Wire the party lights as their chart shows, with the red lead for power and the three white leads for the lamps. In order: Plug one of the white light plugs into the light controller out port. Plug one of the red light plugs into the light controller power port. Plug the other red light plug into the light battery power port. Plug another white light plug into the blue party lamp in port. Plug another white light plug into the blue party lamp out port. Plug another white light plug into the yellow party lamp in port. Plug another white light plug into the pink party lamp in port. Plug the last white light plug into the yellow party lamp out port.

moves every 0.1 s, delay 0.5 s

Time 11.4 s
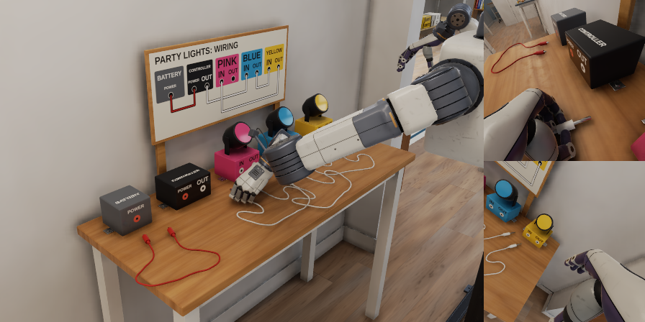C525 R651598653500600500425500566096t515488623i521606624m504606625r487607622l472604602e724606616 L496677564475593528567496574001t518467605i519444606m506456570r490460562l479461556e524609491

L471497474t500499498m500500497
L476499479m500499498l500499499
L485499487r499499499l500499499
Lt500498498i501506497r499498499
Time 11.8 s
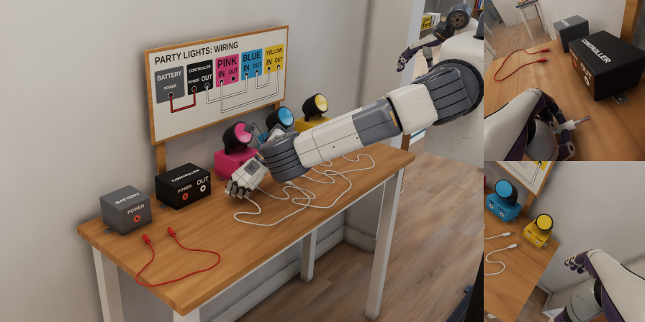C525 R651598653500600500425500566096t515488623i521606624m504606625r487607622l472604602e724606616 L490670559475593528567496574001t518466606i519443607m506456566r491460559l479461553e521604485

Lt500497498i501507497m500499500l500499499
L500500500
Lr500499500
L499500500
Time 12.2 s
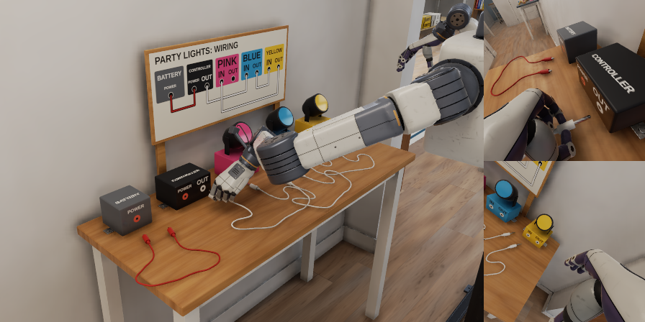C525 R650598653500600500425500566096t515488623i521606624m504606625r487607622l472604602e724606616 L481670550475593528567496575002t518467606i519443607m506456563r491459557l479460552e520602478

L495500504500501500500
L491499508499503500500
L490499509t499498498i501506497
L492500507
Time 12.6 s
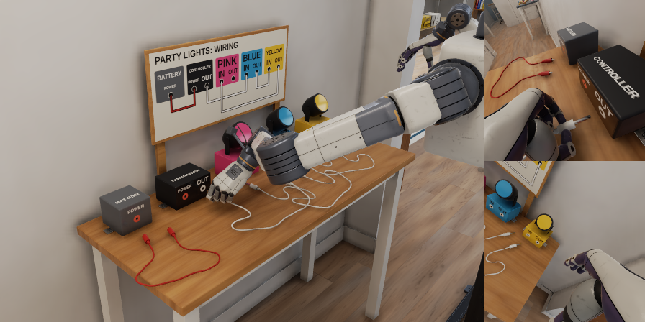C525 R650598653500600500425500566096t515488623i521606624m504606625r487607622l472604602e724606616 L480669550475593527567496575003t518467606i519443607m506455563r490458556l478458551e519601477

L494500506
L495500505
hold
L499500501
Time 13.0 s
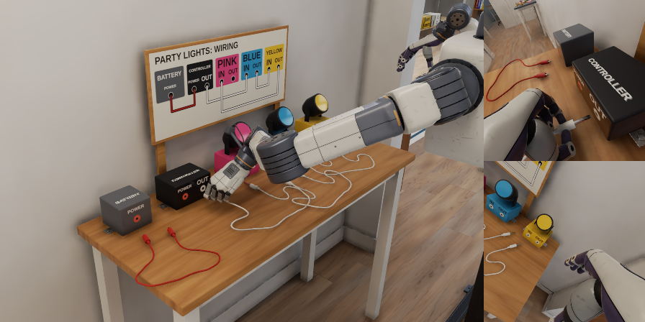C525 R650598653500600500425500566096t515488623i521606624m504606625r487607622l472604602e724606616 L477669551475593527568497573003t518467606i519443607m506455563r490457556l478458551e519601478

hold
hold
hold
L498500503i502507496
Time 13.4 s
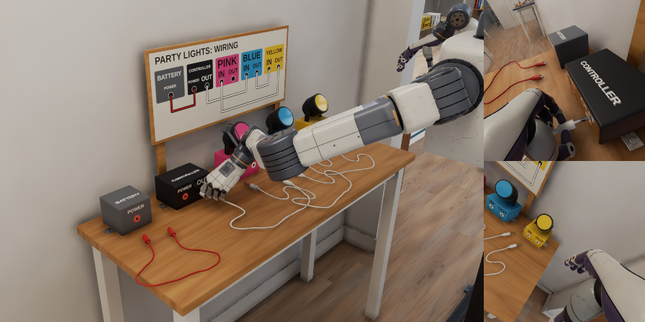C525 R650598653500600500425500566096t515488623i521606624m504606625r487607622l472604602e724606616 L475669554475593527568497573003t518467606i519443607m506455563r490457556l478458551e519601481

L495500505500499499500t500495497i502509495
L494500507500498499500
L493500507500497500500t500494497i501510495
L492499508t501493496i501511494e500497512
L492500509500498500500t501491495i502513493
L492500508t502489494i503514491
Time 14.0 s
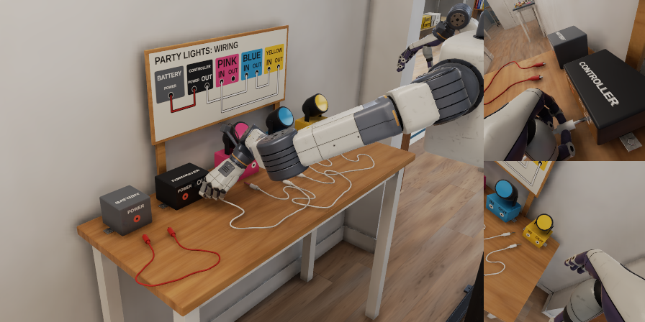C525 R650598653500600500425500566096t515488623i521606624m504606625r487607622l472604602e724606616 L474669554475593527568497573003t518467606i519443607m506455563r490457556l478458551e520602482

L491500510501499500500t503488493i503516490
L489500511t504486492i503517488
L488500512t505486492i503516490
L492500508500500500500
